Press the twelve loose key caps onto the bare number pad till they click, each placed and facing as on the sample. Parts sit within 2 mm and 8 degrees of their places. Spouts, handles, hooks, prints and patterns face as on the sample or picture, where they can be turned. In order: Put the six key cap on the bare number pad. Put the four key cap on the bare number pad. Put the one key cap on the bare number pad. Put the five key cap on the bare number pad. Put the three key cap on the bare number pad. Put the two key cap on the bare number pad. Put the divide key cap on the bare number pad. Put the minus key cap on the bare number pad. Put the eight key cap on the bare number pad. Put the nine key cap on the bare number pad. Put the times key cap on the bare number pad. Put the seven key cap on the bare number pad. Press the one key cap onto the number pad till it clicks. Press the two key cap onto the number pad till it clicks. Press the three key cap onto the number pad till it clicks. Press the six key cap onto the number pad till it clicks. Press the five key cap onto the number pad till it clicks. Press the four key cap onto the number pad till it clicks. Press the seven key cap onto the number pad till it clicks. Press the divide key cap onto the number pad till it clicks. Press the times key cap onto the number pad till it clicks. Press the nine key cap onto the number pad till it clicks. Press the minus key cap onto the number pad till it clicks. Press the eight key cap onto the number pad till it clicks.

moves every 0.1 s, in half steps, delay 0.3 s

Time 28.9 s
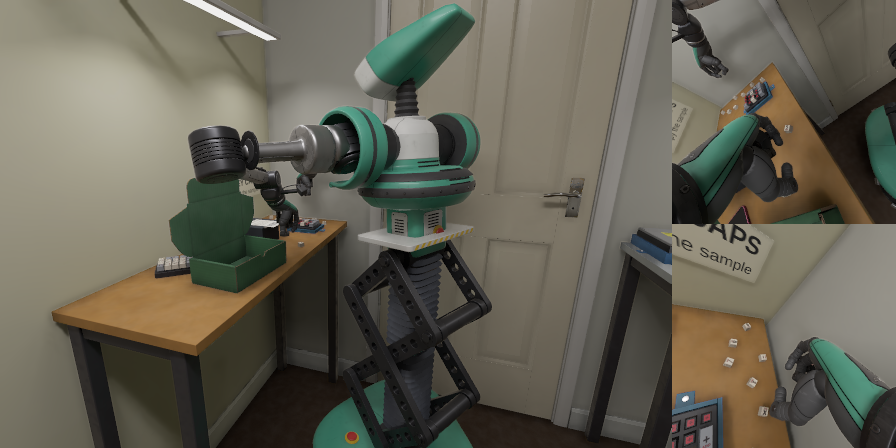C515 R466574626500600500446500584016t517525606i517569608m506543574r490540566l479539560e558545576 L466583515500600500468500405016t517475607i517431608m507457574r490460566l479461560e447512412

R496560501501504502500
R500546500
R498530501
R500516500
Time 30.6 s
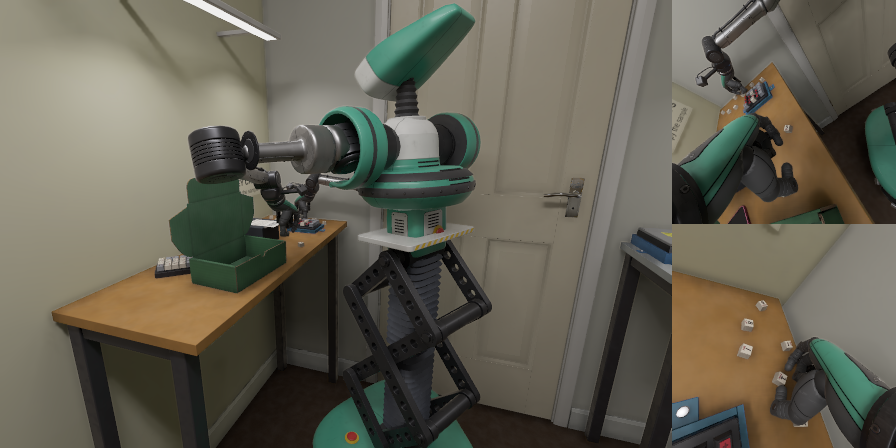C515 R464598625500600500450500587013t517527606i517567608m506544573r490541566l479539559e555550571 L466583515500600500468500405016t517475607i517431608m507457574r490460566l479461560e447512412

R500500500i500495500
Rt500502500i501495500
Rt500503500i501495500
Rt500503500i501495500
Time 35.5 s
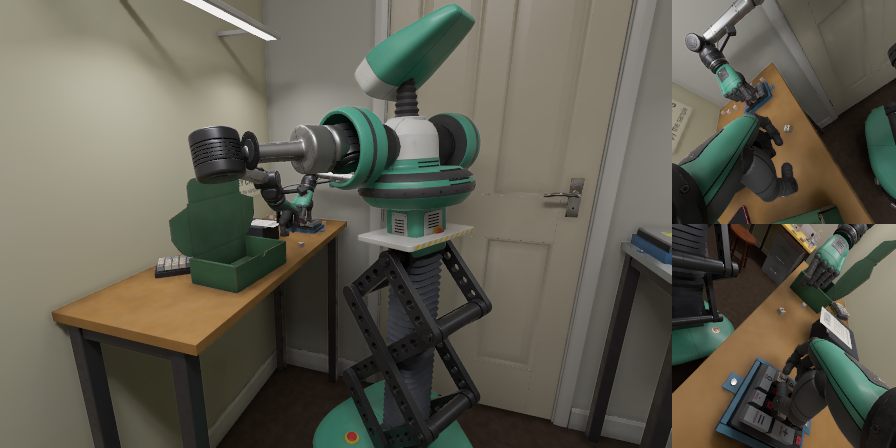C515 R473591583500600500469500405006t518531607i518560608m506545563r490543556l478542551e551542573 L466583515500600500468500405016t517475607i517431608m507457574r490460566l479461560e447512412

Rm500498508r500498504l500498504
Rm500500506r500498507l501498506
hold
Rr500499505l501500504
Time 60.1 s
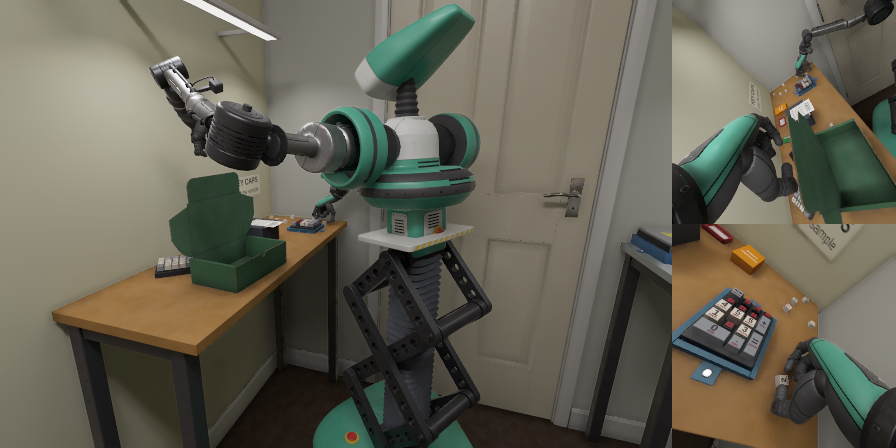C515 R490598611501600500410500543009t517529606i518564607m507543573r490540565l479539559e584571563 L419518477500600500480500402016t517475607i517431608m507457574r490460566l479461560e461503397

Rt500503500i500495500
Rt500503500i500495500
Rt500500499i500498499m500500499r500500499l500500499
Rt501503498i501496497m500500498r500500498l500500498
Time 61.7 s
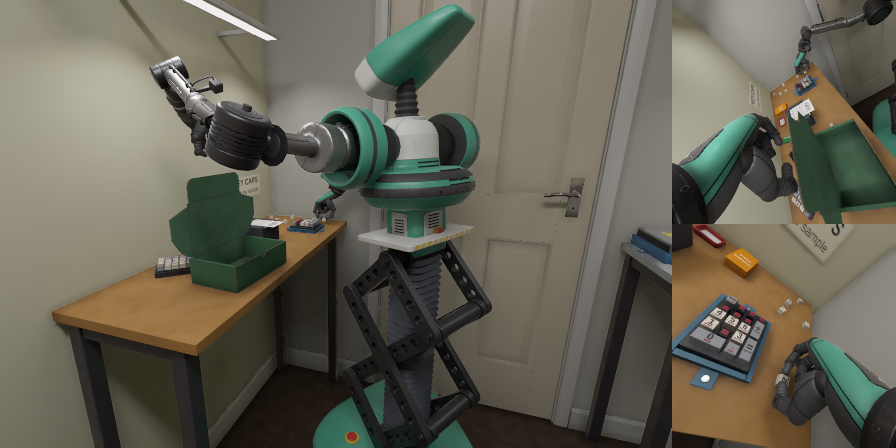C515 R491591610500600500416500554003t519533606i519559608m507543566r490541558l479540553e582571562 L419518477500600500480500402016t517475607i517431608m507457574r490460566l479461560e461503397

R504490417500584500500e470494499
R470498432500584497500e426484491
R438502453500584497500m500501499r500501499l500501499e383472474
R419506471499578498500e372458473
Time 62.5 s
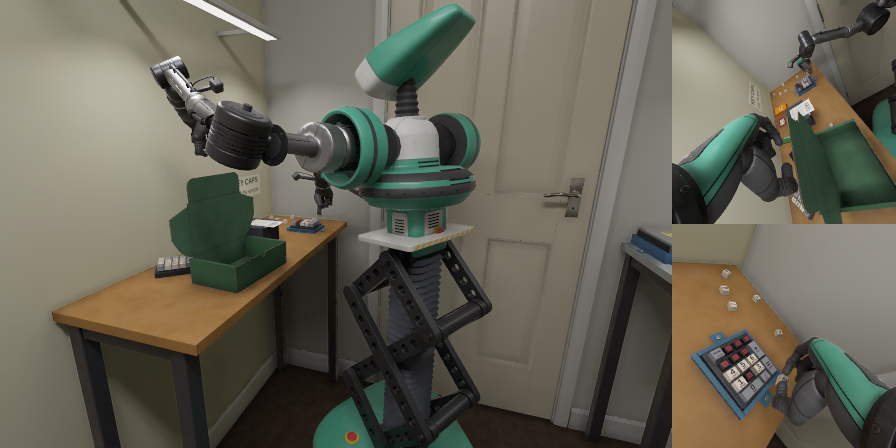C515 R482584588500600500510500600004t519533607i518559608m507545562r490542556l478542551e557565555 L419518477499600500480500402016t517475607i517431608m507457574r490460566l479461560e461503397

hold
hold
hold
R494502502
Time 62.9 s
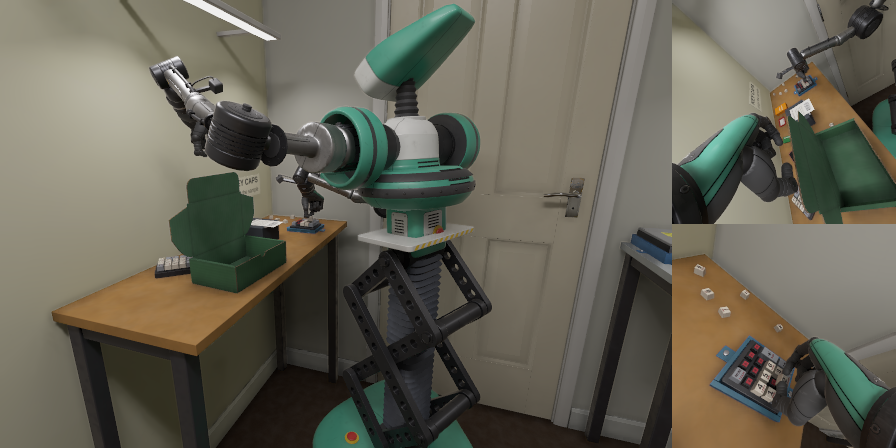C515 R476587587500600500532500595004t519533607i518559608m507545562r490543556l478542551e550562552 L419518477499600500480500402016t517475607i517431608m507457574r490460566l479461560e461503397

R491506505
R493510504e496492508
R498512501500502500500e503496513
R500512500e506496513
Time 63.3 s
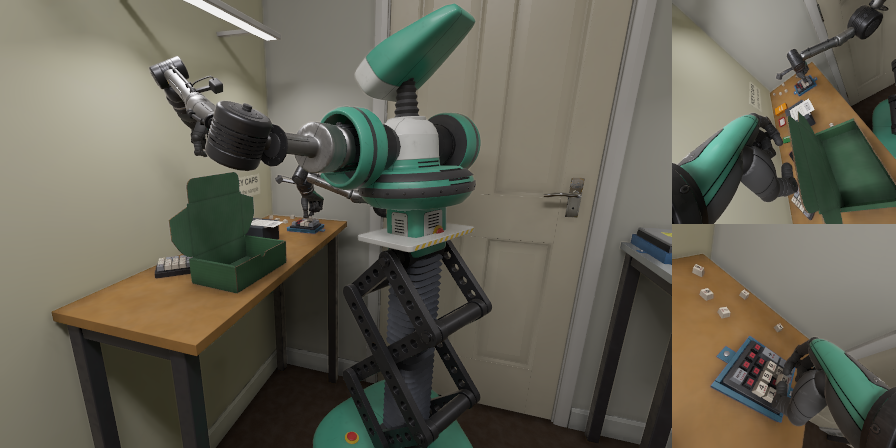C515 R475587588500600500532500595004t519533607i518559608m507545562r490543556l478542551e549561552 L419518477500600500480500402016t517475607i517431608m507457574r490460566l479461560e461503397

R500512500t498505497r500501500e506498511
R500508500e506496511
Rt499504498i501494497e503498510
R500500500t500501499i500498499r500499500
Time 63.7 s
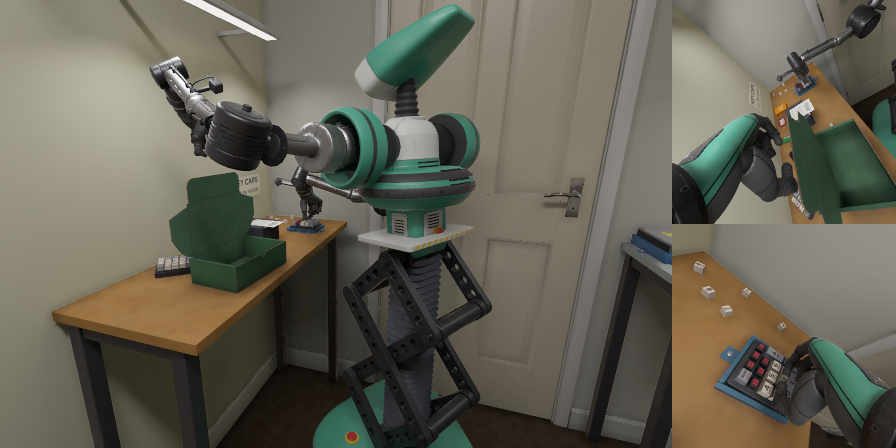C515 R475590588500600500533500595004t518533607i518559608m507545562r490543556l478542551e550560554 L419518477500600500480500402016t517475607i517431608m507457574r490460566l479461560e461503397

Rt501499500i500501500e503496510
Rt501498500
Rt501497501i500502500
Rt500497500i499505500m500499503r500499502l500499502
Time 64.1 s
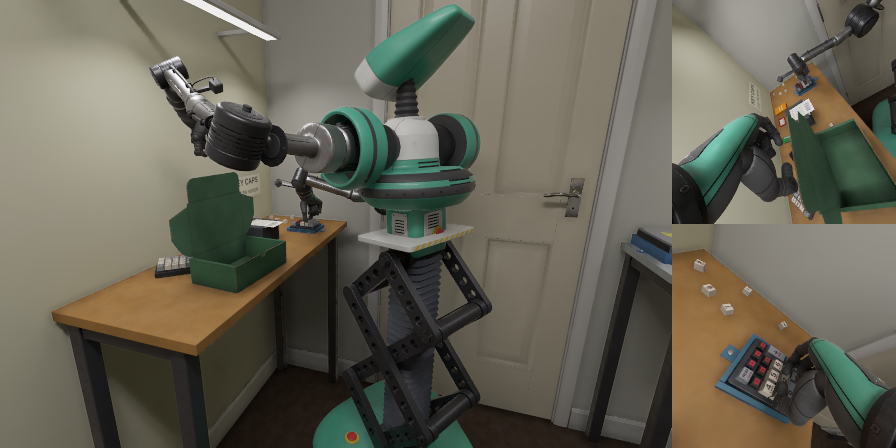C515 R475590588500600500533500595004t518533606i518559608m507545562r490542556l478542551e550560556 L419518477500600500480500402016t517475607i517431608m507457574r490460566l479461560e461503397

Rm500498507r500499504l500499503
R500500500i500503499m500499509l501498506
Rt499500500m500499507r500499506l500499504
Rm499500505r500499505
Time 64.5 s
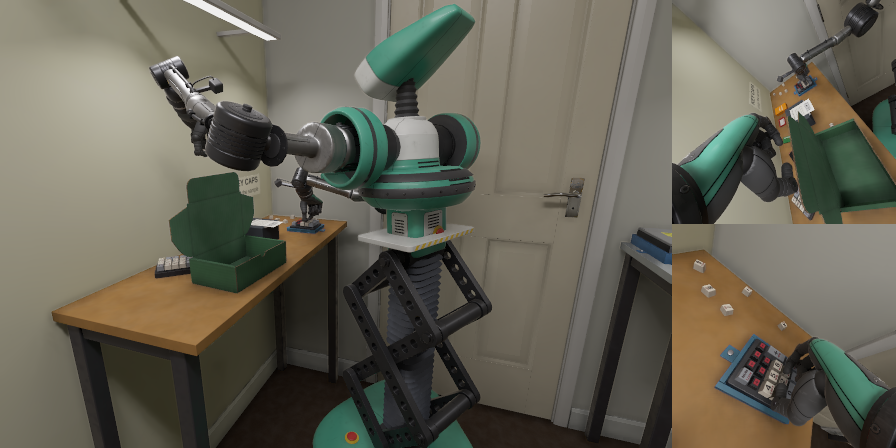C515 R475590588500600500533500595009t518530607i518563608m507544565r490541558l478541552e550559556 L419518477500600500480500402016t517475607i517431608m507457574r490460566l479461560e461503397

Rr500499504l500500502
Rm500501502
Rr500500502
Rl501500501
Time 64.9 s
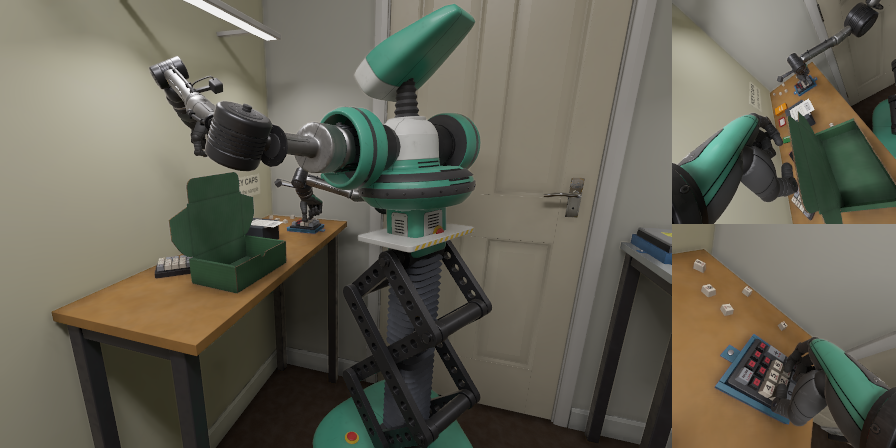C515 R475590588500600500533500595009t517529607i518564608m506543573r490540564l478540557e550559556 L419518477500600500480500402016t517475607i517431608m507457574r490460566l479461560e461503397

R500492500500498500500t500495500i499505500
R500478500500496500500l500500501
R502460499500480500500
R502446496500456500500l500499501e530496537
R504436492500434500500e546498550
R505430488498420501500e552498551
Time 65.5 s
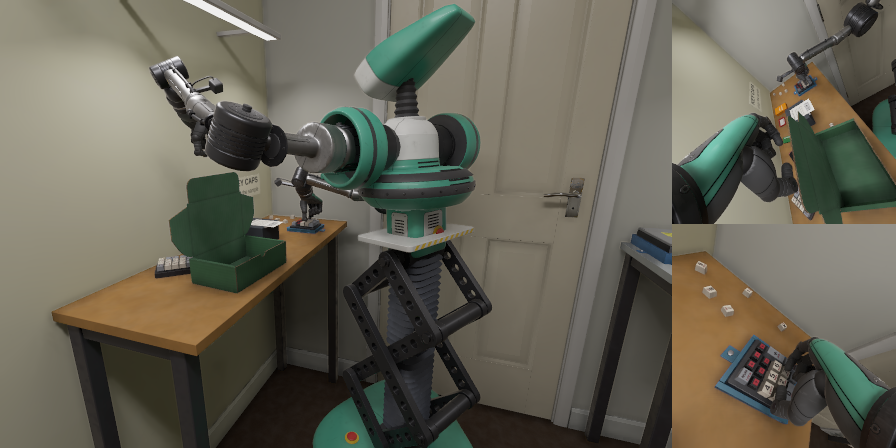C515 R475588588500600500531500595016t517525606i517569608m507544574r490540566l478540559e551559558 L419518477500600500480500402016t517475607i517431608m507457574r490460566l479461560e461503397

R507432476498412501500e557488557
R508434465500410500500e563468573
R512448451500410500500e562466566
R517464439500410500500e558484543
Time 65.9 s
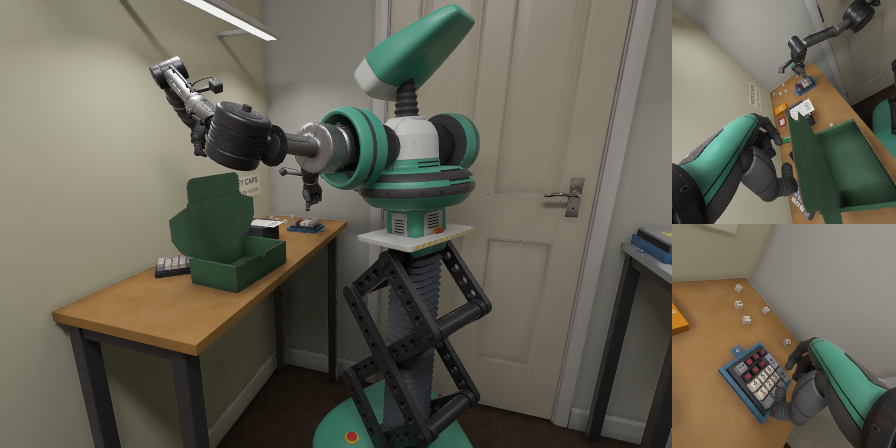C515 R476575586500600500484500599017t518524607i517569608m507544574r490540566l478539559e561558568 L419518477500600500480500402016t517475607i517431608m507457574r490460566l479461560e461503397

R518480431498410501500e556500524
R518490428497410500500
R517498429497414500500
R516500435497422500500
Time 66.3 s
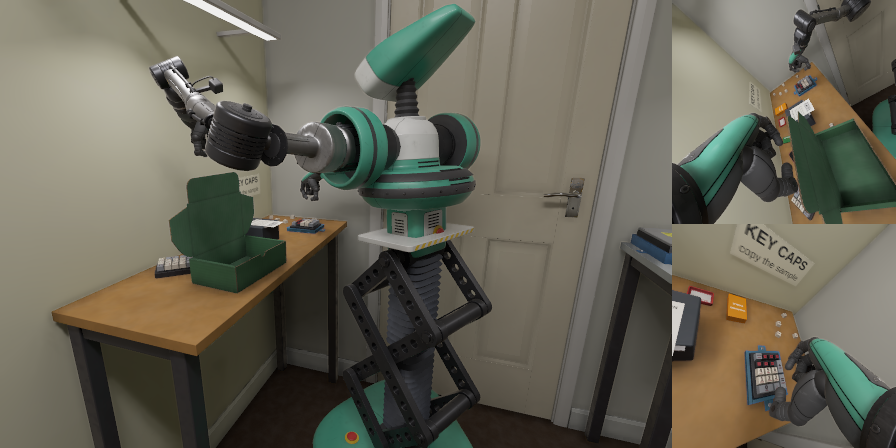C515 R478566575500600501429499570017t518524607i517569608m507544574r490540566l478539559e572554578 L419518477500600500480500402016t517475607i517431608m507457574r490460566l479461560e461503397

R512500446497436500500
R509500461497452500500
R505500475498470501500
hold
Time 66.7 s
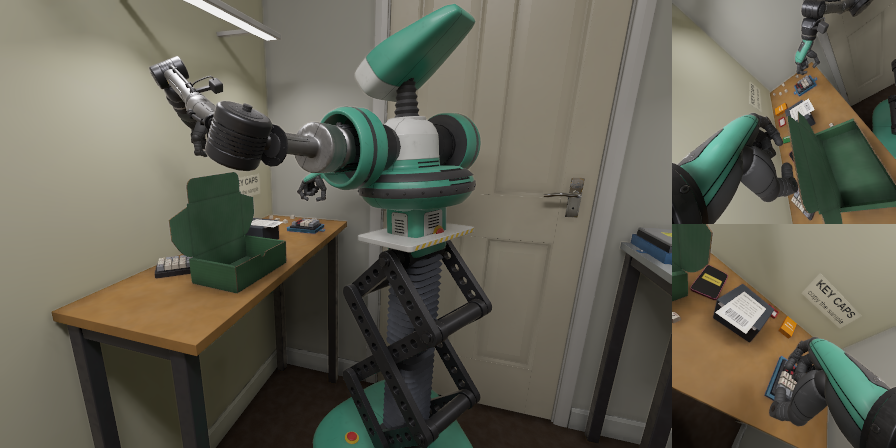C515 R482565562500600501402500521017t518524607i517569608m507544574r490540566l478539559e579554580 L419518477500600500480500402016t517475607i517431608m507457574r490460566l479461560e461503397

hold
R500500500499500498500
R500500500
hold
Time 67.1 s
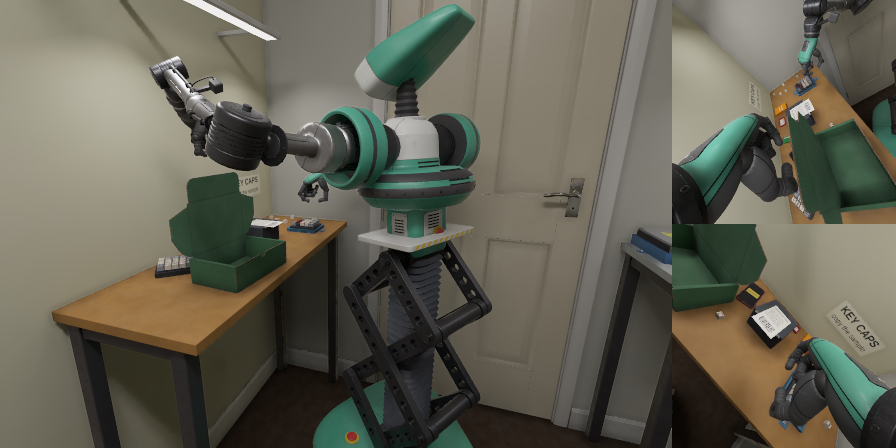C515 R483565557500600500400500503017t518524607i517569608m507544574r490540566l478539559e580554580 L419518477500600500480500402016t517475607i517431608m507457574r490460566l479461560e461503397

B500500501
B498498510
B496496526
B493493545
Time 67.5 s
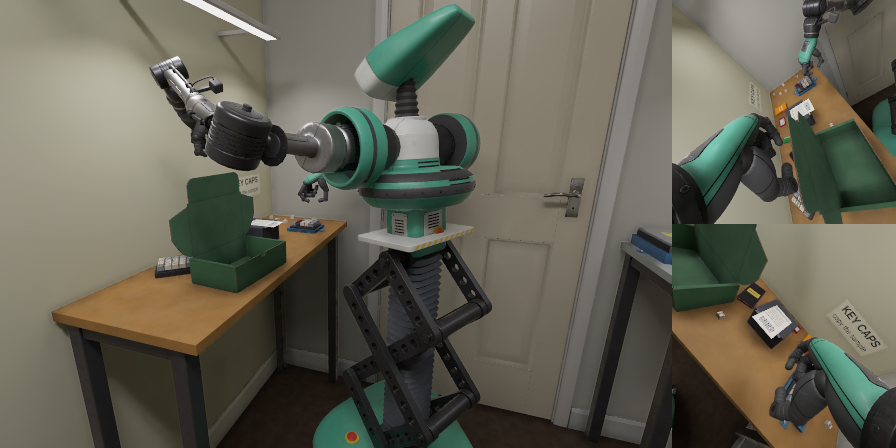C515 R483565557500600500400500502017t518524607i517569608m507544574r490540566l478539559e579554580 L419518477500600500480500402016t517475607i517431608m507457574r490460566l479461560e461503397

L505496496500498500500 B491490559
L503498497 B490488567
B490489568
B491490562
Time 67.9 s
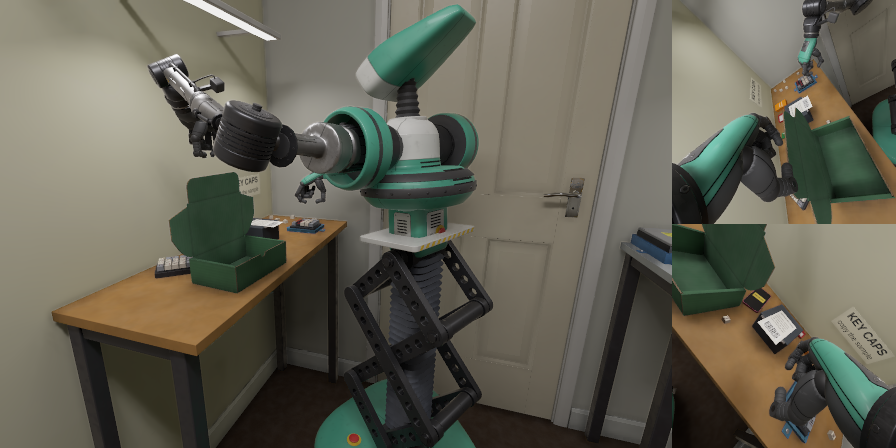C515 R479565551500600500400500494017t518524607i517569608m507544574r490540566l478539559e572554582 L422518466500600500488500401016t517475607i517431608m507457574r490460566l479461560e474503387

B492492551
B495494534
hold
hold
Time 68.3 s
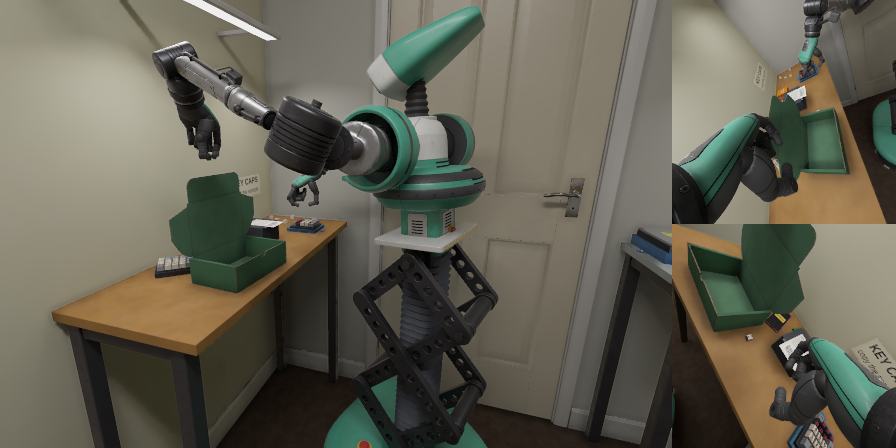C515 R474565535500600500403500476017t518524607i517569608m507544574r490540566l478539559e560554583 L434518441500600500507500400016t517475607i517431608m507457574r490460566l479461560e498503374

hold
hold
hold
hold
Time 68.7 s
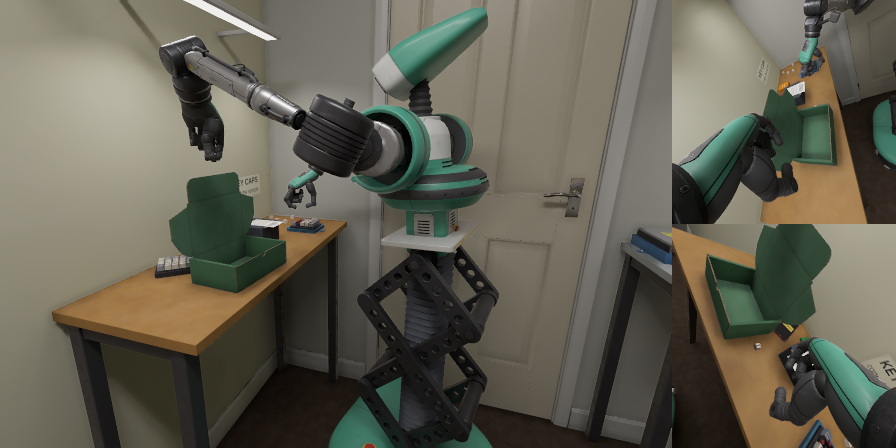C515 R473565532500600500404500472017t518524607i517569608m507544574r490540566l478539559e558554583 L437518437500600500511500401016t517475607i517431608m507457574r490460566l479461560e501503373

hold
hold
R497500503
R490500513500504500500
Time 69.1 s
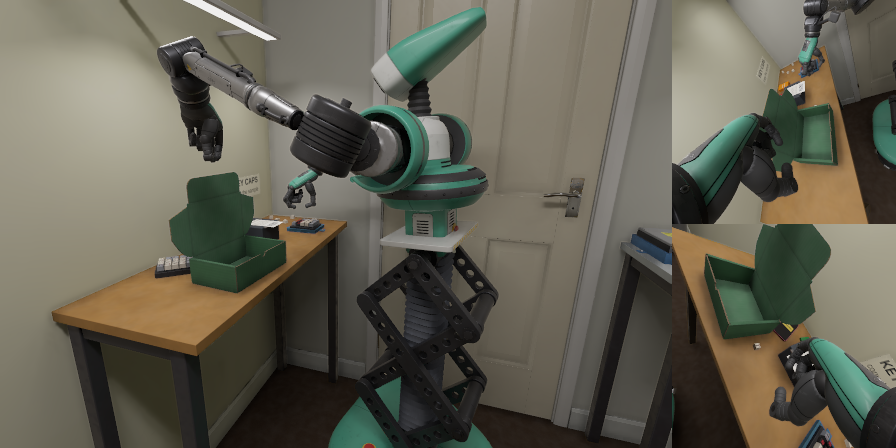C515 R473565532500600500404500472017t518524607i517569608m507544574r490540566l478539559e558554583 L436518436500600500511500401016t517475607i517431608m507457574r490460566l479461560e501503373

R479498528500510500500
R462498552500518500500
R444498574500524500500
R430500594500530500500
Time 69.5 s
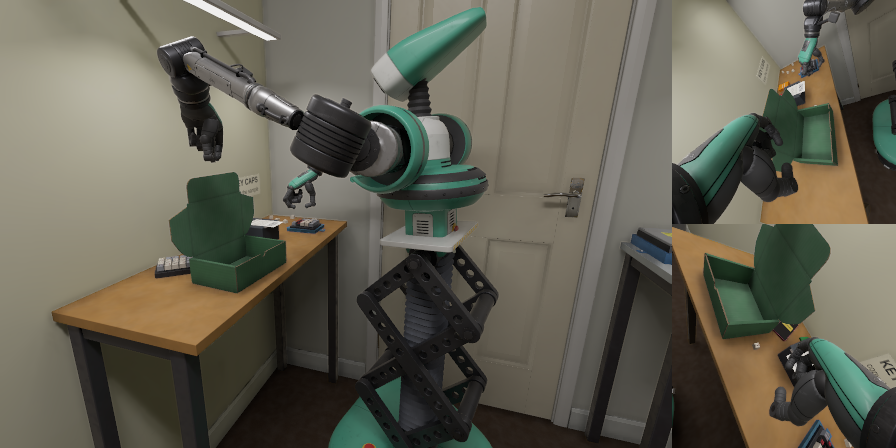C515 R472565534500600500403500474017t518524607i517569608m507544574r490540566l478539559e558554583 L436518437500600500511500401016t517475607i517431608m507457574r490460566l479461560e501503373

R424498606501534502500
R428500614501536502500
R436498620500538503500
R450498624500538503500
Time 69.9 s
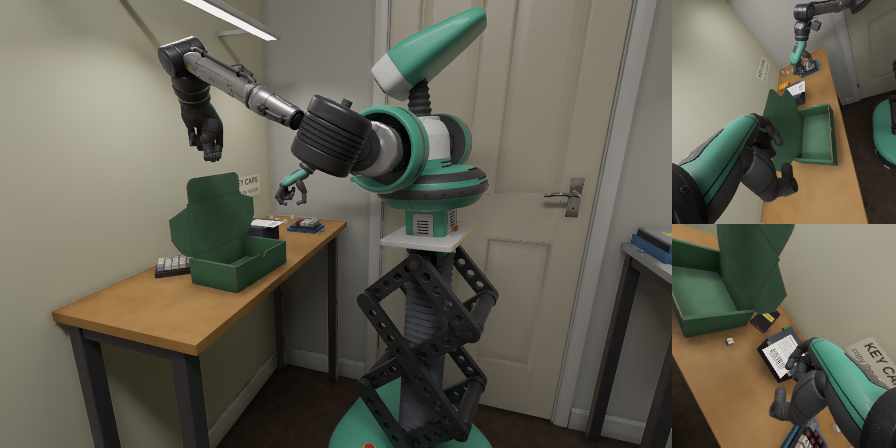C515 R460565549501600500400501491017t518524607i517569608m507544574r490540566l478539559e554551583 L436518437500600500511500401016t517475607i517431608m507457574r490460566l479461560e501503373

R462498630501536502500
R477500633501536502500
R490500635501536502500
R502508635501538502500
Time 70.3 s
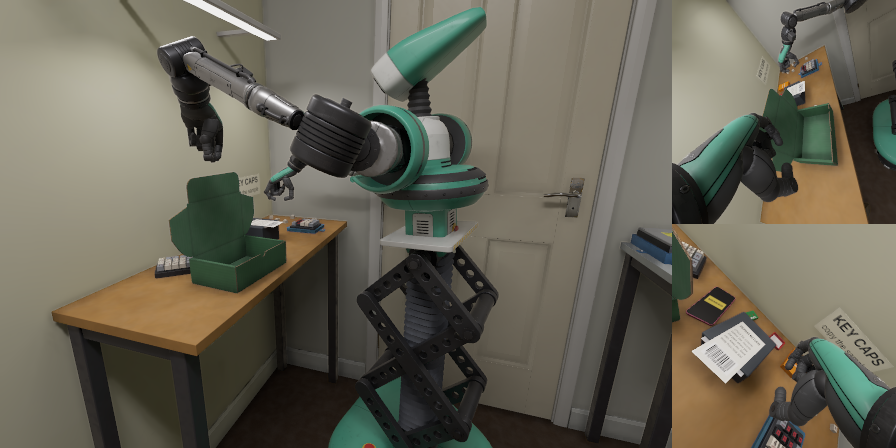C515 R448565573500600499401500516017t518524607i517569608m507544574r490540566l478539559e550546584 L436518437500600500511500401016t517475607i517431608m507457574r490460566l479461560e501503373

R510520632503538500500
R511550618503536500500
R510576600501536502500
R508598569500534500500e502514493
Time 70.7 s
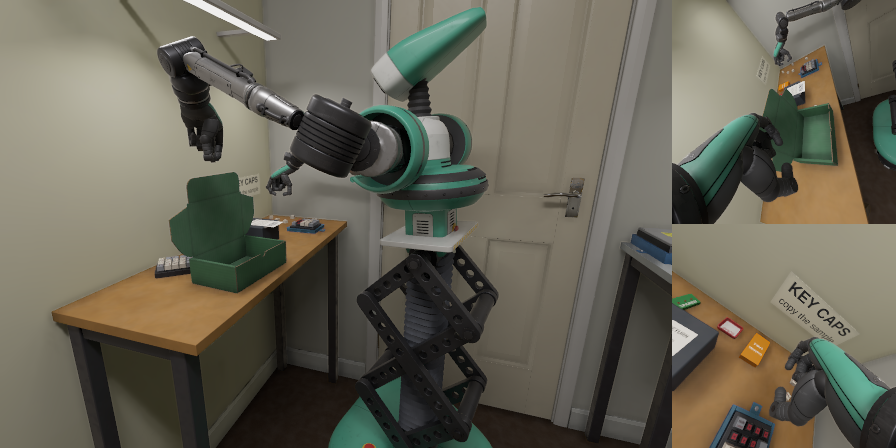C515 R446566600500600499409500541017t518524607i517569608m507544574r490540566l478539559e550542586 L436518437500600500511500401016t517475607i517431608m507457574r490460566l479461560e501503373

R505600540500530500500
R501584517503522500500
R501560507503516500500
R501530502
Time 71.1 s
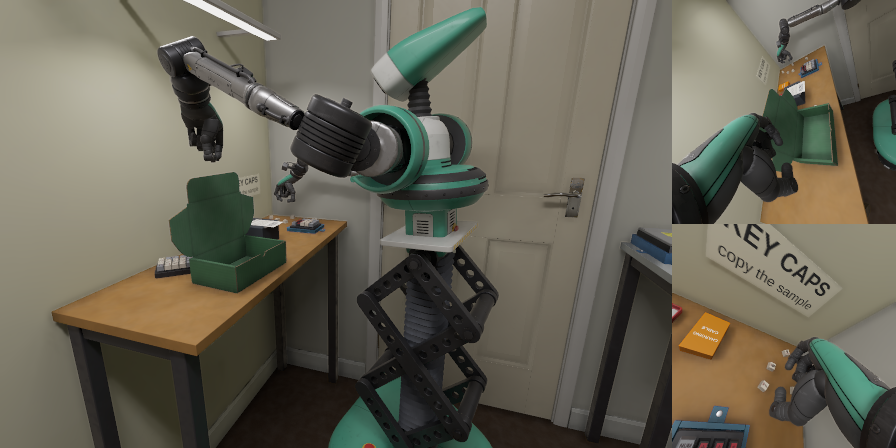C515 R448582618500600499421501561017t517524607i517569608m507544574r490540566l478539559e550544585 L436518437500600500511500401016t517475607i517431608m507457574r490460566l479461560e501503373

hold
R500500500
hold
hold
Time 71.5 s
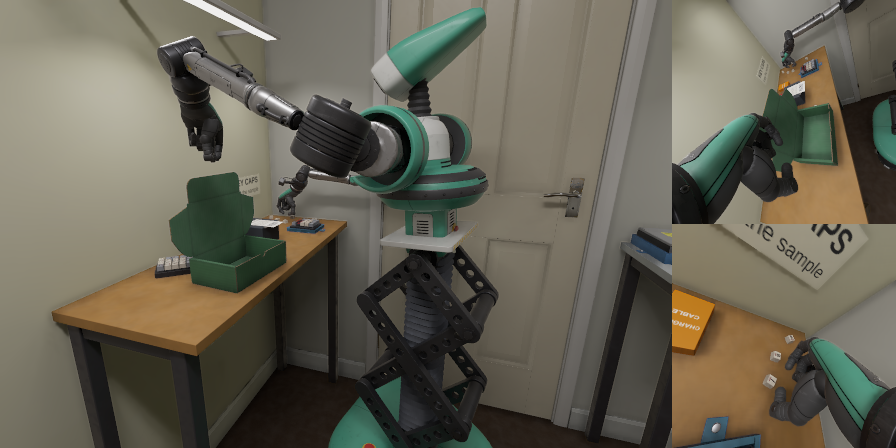C515 R448592619500600500427500568017t517524607i517569608m507544574r490540566l478539559e549546583 L436518437500600500511500401016t517475607i517431608m507457574r490460566l479461560e501503373

R495508494
R491516492t500503500i500497500
R491524492t500505500i501495500
R495522497
R499520498t500503500i501495500
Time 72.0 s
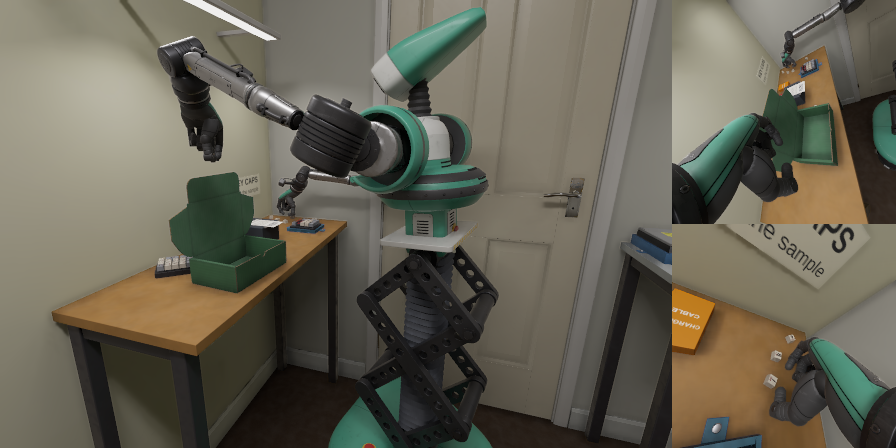C515 R447593619500600500427500568017t517525607i517569608m507544574r490540566l478539559e548546582 L436518437500600500511500401016t517475607i517431608m507457574r490460566l479461560e501503373

R503512500i500495500
R501506502t500501500i500495500
Rt500502500i500495500
Rt500503500i501495500
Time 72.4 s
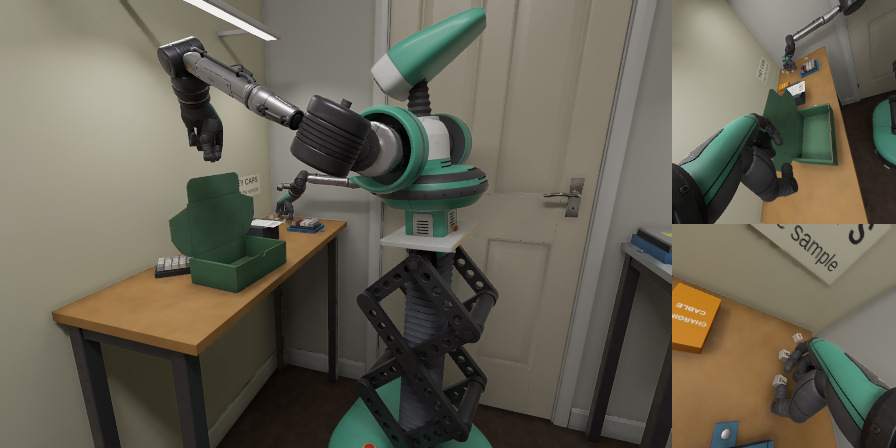C515 R446598618500600500427500568009t518529607i518563608m507544574r490540566l478539559e547547581 L436518437500600500511500401016t517475607i517431608m507457574r490460566l479461560e501503373

Rt500504500i501495500
Rt500504500i501495500
Rt500501498i500498498
Rt500504497i500496497m500500498r500501498l500501498
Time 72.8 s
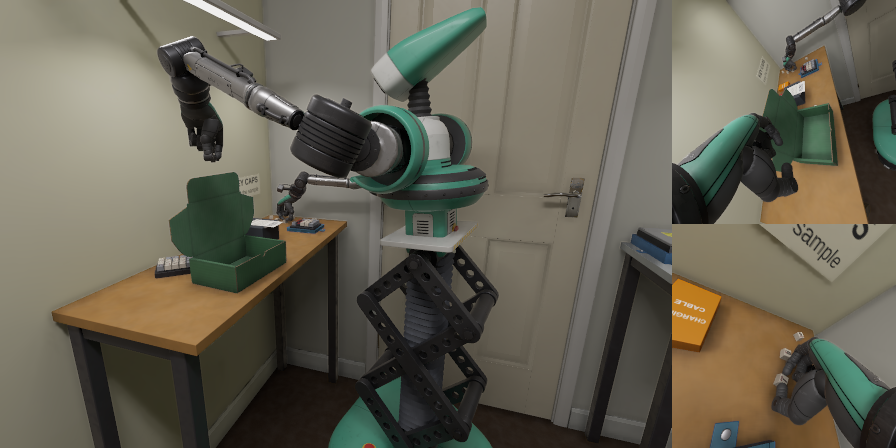C515 R446598618500600500427500568004t517532607i518558608m507544574r490540566l478539559e547547580 L436518437500600500511500401016t517475607i517431608m507457574r490460566l479461560e501503373

R502498499t501506496i501494496m500500497r500500497l501500497
R502484499500498500500m500500497l501501497
R502470499498490501500m500500497r500500497l501501498
R503460495498466501500m500500497r500500497l501501498
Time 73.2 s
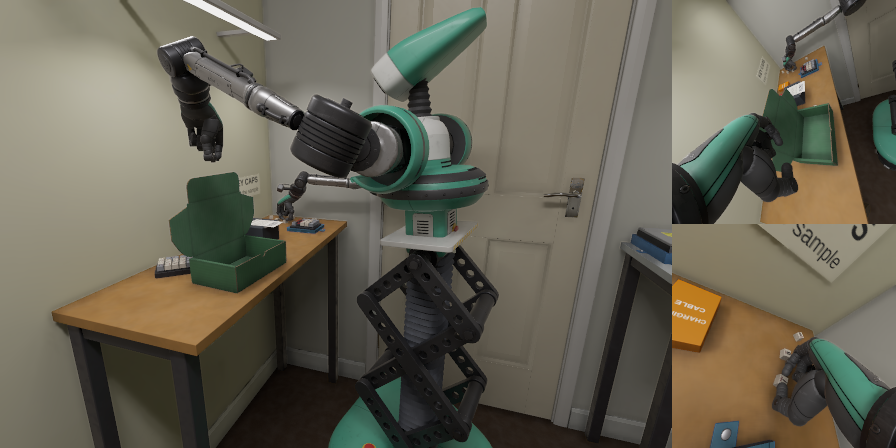C515 R447598618500600500427500568004t517532607i518558608m507544573r490541565l478539558e547547581 L436518437500600500511500401016t517475607i517431608m507457574r490460566l479461560e501503373

R507458486500440500500m500500497l500500498
R515460474500420500500m500500497r500500497l500500498
R521466462500410500500
R526476456498404501500i501493496m500500497r500500497l500501498
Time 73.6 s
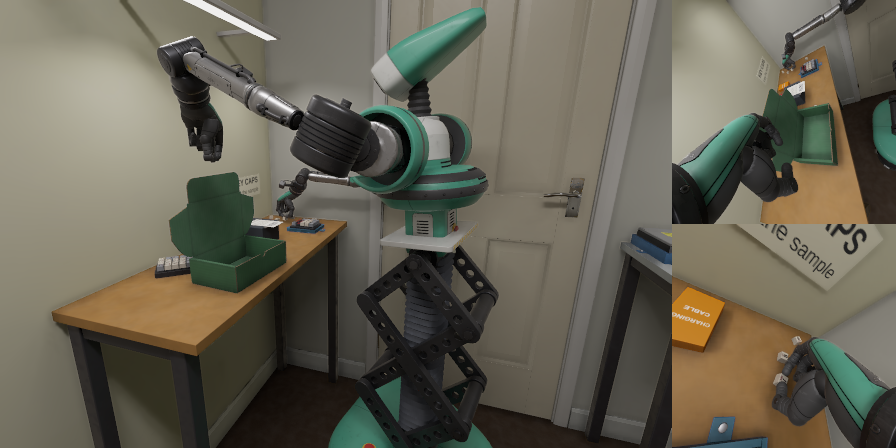C515 R447592617500600500417500556003t518532607i518558608m507544569r490540561l479540555e551546584 L436518437500600500511500401016t517475607i517431608m507457574r490460566l479461560e501503373

R526484450498404501500
R528492449498404501500m500500497r499501498l500501498
R526496447500404500500
R526498447498402501500
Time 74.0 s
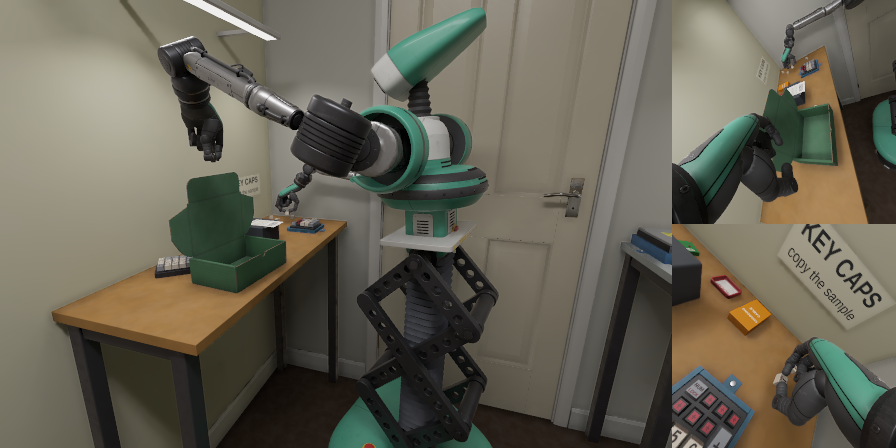C515 R451586610500600500400500498003t518532607i518558608m507544566r491540558l479541553e555545587 L436518437500600500511500401016t517475607i517431608m507457574r490460566l479461560e501503373

R528500449497404500500m500501499r500501499
R526502450499410498500
R523502455499420498500
R518504465499438498500
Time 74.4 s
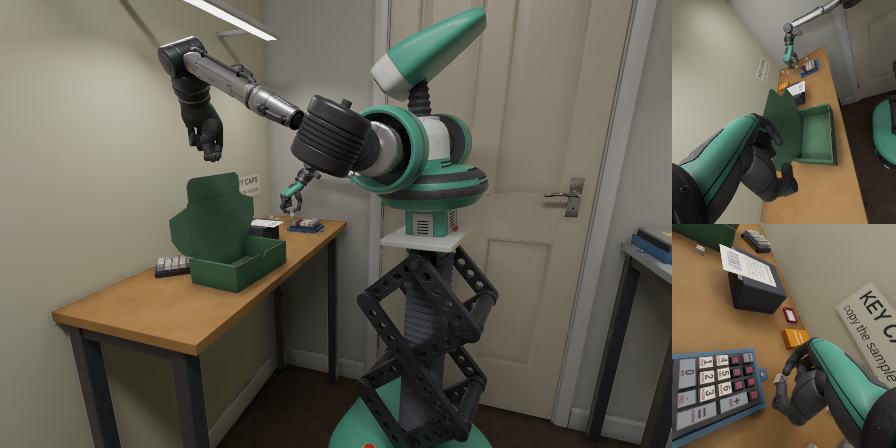C515 R457586600499600501422500437003t518532607i518558608m507544564r490541557l478541552e549542586 L436518437500600500511500401016t517475607i517431608m507457574r490460566l479461560e501503373

R514504476499458498500t499505497r500502499
R508504488499478498500
hold
R502500499
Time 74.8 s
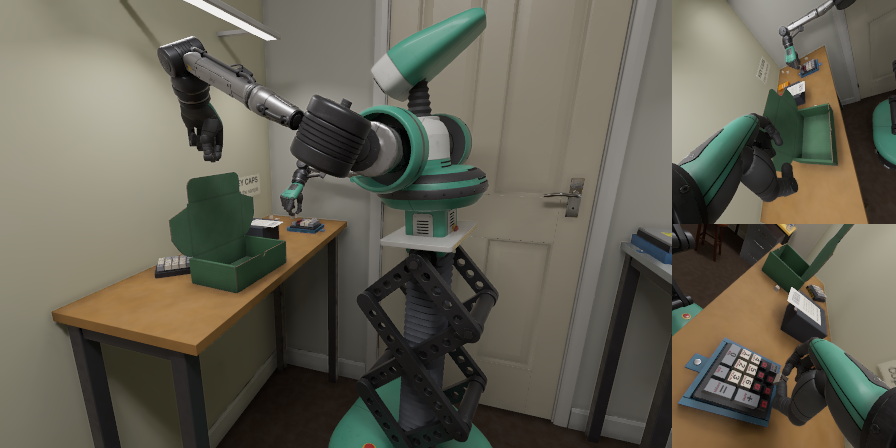C515 R461586592499600500462500408004t518532607i518558608m507545563r490542556l478541551e541537582 L436518437500600500511500401016t517475607i517431608m507457574r490460566l479461560e501503373

hold
hold
R501506502502498499500
R501514502
R501516502
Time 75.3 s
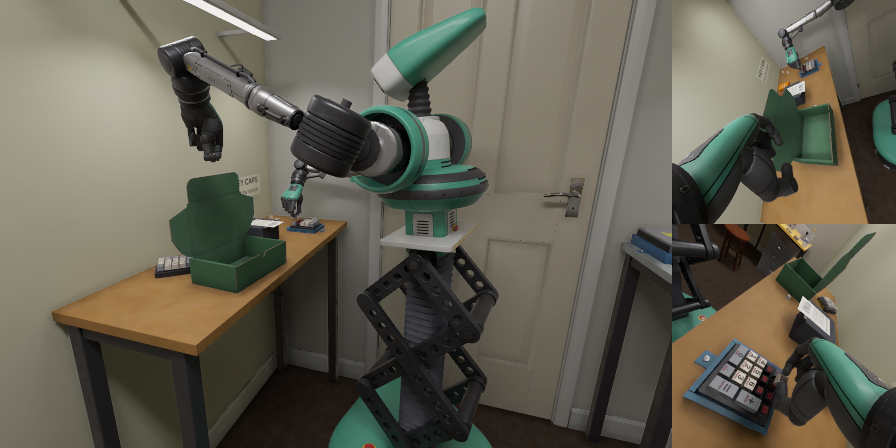C515 R462586591500600499468499405004t518532607i518558608m507545563r490543556l478541551e540536581 L436518437500600500511500401016t517475607i517431608m507457574r490460566l479461560e501503373

R501516502
R500514500
R500512500
R500508500
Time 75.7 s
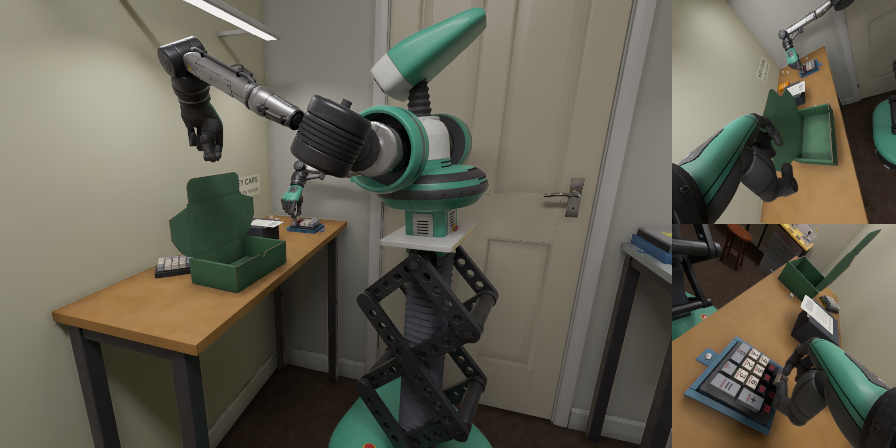C515 R462589592500600500469500405004t518532607i518558608m507545563r490543556l478541551e539536580 L436518437500600500511500401016t517475607i517431608m507457574r490460566l479461560e501503373

R500504500t500504498i501495497
Rt500501499i500498499
R500500500t500499500i500501500
Rt500498500
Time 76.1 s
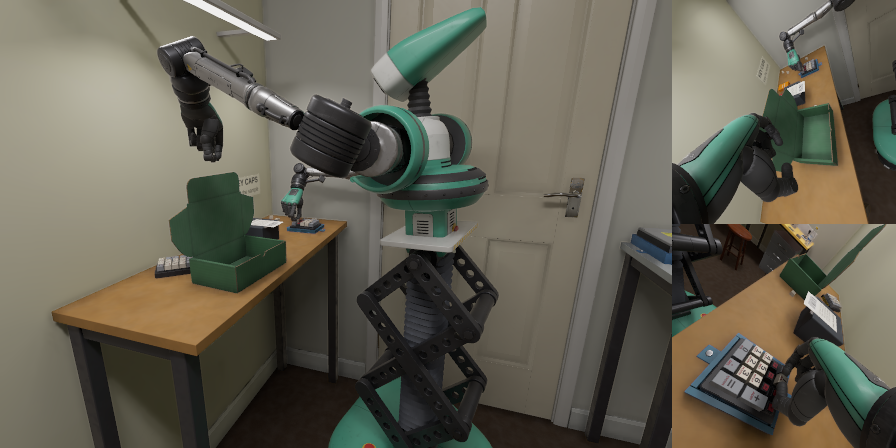C515 R462591592500600500468500405004t518532607i518558608m507545563r490543556l478541551e539536580 L436518437500600500511500401016t517475607i517431608m507457574r490460566l479461560e501503373

Rt500497500i500503500
Rt500497500
Ri499504500
Ri499503500
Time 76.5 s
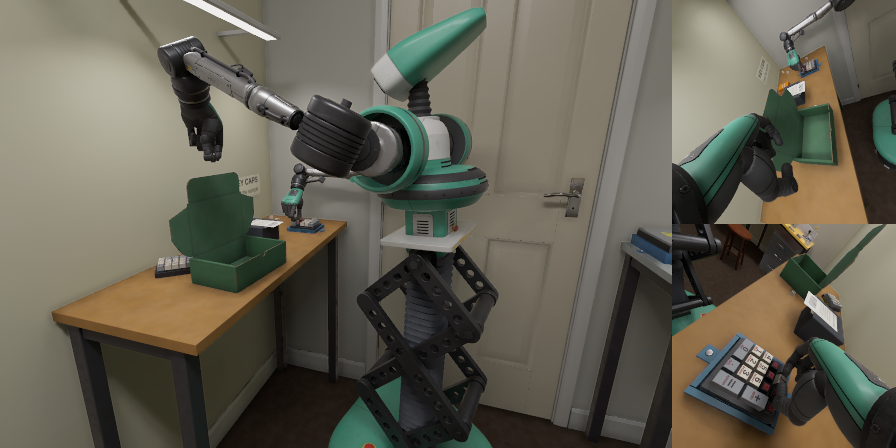C515 R462591592500600500468500405005t518531607i518559608m507545563r490543556l478541551e539536580 L436518437500600500511500401016t517475607i517431608m507457574r490460566l479461560e501503373

Ri499503500
Ri500501500
hold
hold
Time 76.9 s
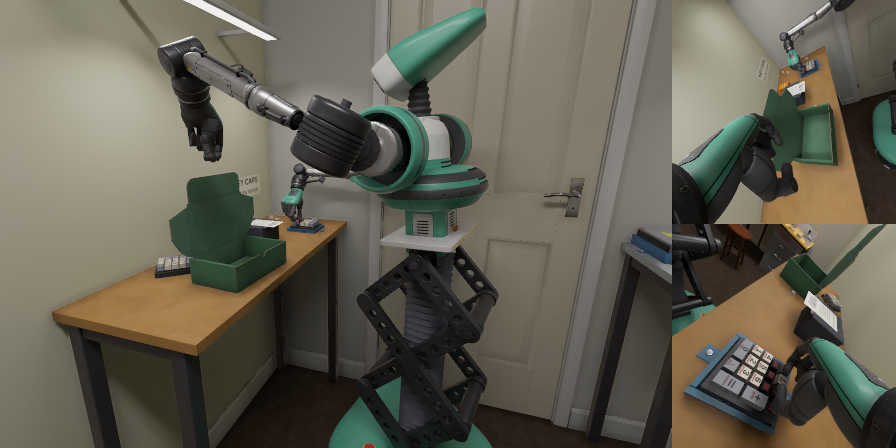C515 R462591592500600500468500405010t518529607i518563608m507545563r490543556l478541551e539536580 L436518437500600500511500401016t517475607i517431608m507457574r490460566l479461560e501503373

R498484501501502502500t499495500i499506500m500499504r500498504l500499502
R494470508501508502500t499496500i499507500m500500506r500499503l500498505
R476468525501530504500i499505500m500500506r500498507
R459476541502554506500m500500506r500500504
R443486557504574507500m500499505r500500504l500500502
R437494565506582508500t500500499r500500502e508494509
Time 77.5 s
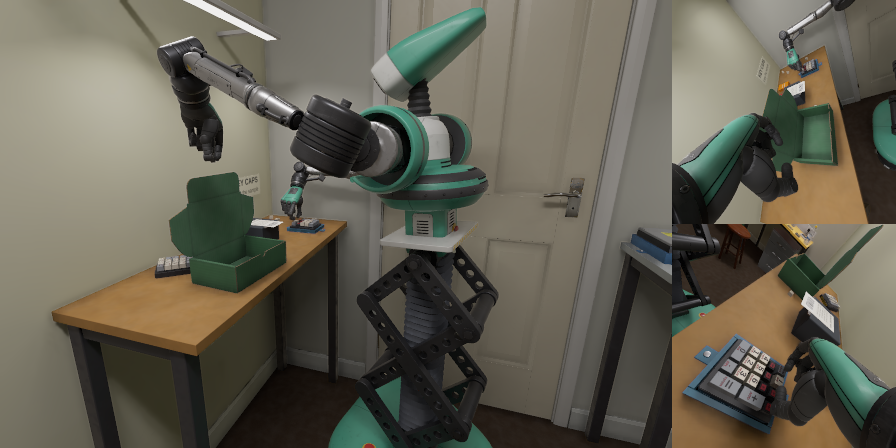C515 R461588593500600501465501406017t517525607i517569608m507544567r490542559l478540554e540535581 L436518437500600500511500401016t517475607i517431608m507457574r490460566l479461560e501503373

R440498575508586506500m499499502r500500502l501500502e506494508
R452500583509588505500e509498508
R476500590509588505500m500500501r500499502l501500502
R495498595512588505500
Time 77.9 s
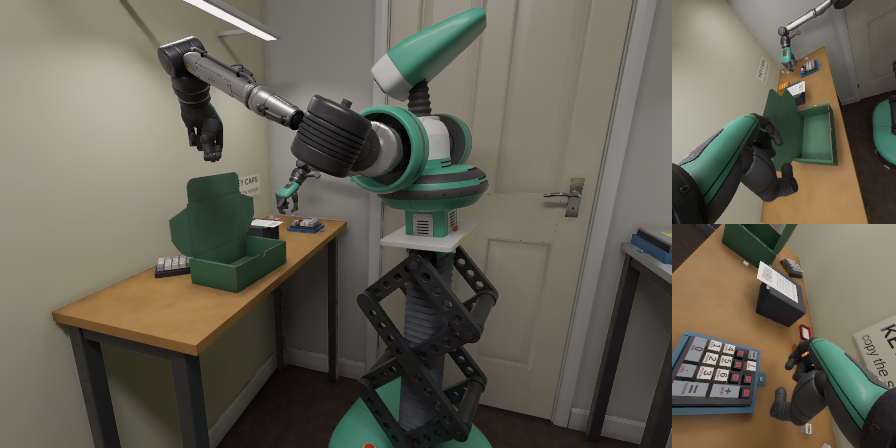C515 R449586604497600505424500435017t517525607i517569608m507544573r490541564l478540557e541534582 L436518437500600500511500401016t517475607i517431608m507457574r490460566l479461560e501503373

R518502594513588503500
R530504590513586503500
R533514581511580501500
R527522568510572500500
